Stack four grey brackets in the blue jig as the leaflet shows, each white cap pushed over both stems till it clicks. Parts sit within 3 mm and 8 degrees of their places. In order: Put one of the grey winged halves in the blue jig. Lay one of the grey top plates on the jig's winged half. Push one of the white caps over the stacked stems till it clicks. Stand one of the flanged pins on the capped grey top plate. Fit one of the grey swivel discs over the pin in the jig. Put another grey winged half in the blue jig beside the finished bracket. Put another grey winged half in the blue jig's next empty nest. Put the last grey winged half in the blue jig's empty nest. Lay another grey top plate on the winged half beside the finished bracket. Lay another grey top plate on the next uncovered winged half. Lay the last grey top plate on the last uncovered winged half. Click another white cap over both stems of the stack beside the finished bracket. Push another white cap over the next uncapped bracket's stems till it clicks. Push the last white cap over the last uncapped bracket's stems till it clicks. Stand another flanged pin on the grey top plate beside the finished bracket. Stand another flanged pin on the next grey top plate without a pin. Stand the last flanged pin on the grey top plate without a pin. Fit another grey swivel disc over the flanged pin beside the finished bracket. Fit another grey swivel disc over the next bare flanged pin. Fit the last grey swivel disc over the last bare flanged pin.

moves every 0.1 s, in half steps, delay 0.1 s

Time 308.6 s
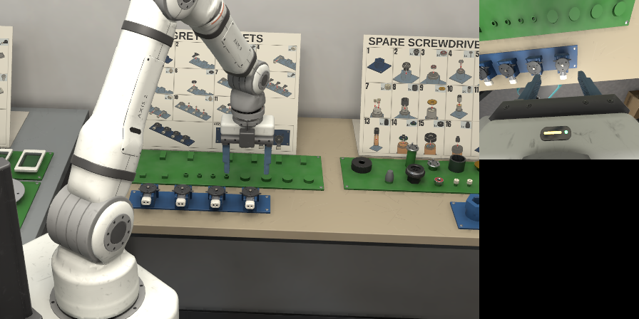C532 R511736611501600502600499495080e472614552

R475448484498500501500
R484468490
R491482495
R496490498498500501500
R499496498
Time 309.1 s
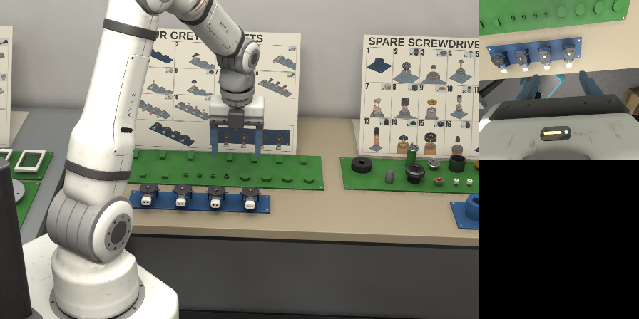C532 R507727609500600501600500495080e468610546

hold
hold
hold
hold
hold
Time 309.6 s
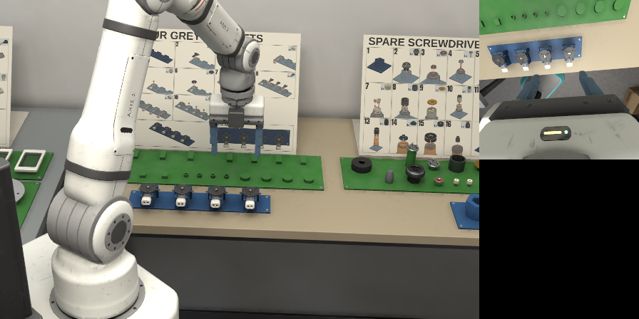C532 R507727609500600501600500495080e468610546

hold
hold
hold
hold
hold
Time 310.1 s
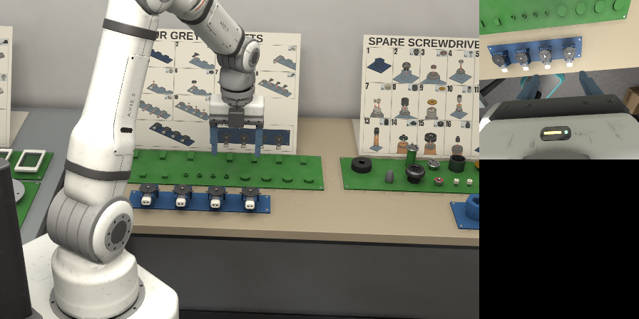C532 R507727609500600501600500495080e468610546

done
